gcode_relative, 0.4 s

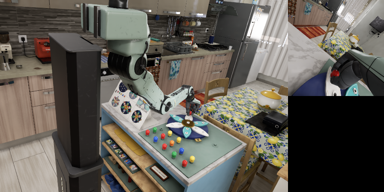R 814 248 65, 5 0 -100, 99 12 5, 12, tips 20 39 149, 31 72 151, 8 69 150, -14 52 67. Base. Camera -307 -632 812, 55 72 -43, 82 -56 11

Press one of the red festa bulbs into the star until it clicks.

G91 G1 X-0.3 Y-0.2 Z-16.9 A0.0 B0.0 C0.0 S0.4
M100 (thumb) -0.8 1.0 -0.4
M100 (index) 0.3 -1.0 -0.6
